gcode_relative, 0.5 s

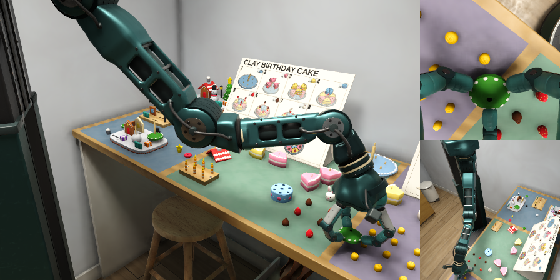R 544 -310 27, 0 0 -100, -57 82 0, 41, tips 0 -30 136, 25 15 136, -24 14 137. Base. Camera 100 -760 498, 27 87 -41, 96 -29 0

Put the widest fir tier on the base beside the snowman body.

G91 G1 X-40.2 Y86.8 Z70.7 A-0.1 B0.2 C4.3 S26.7
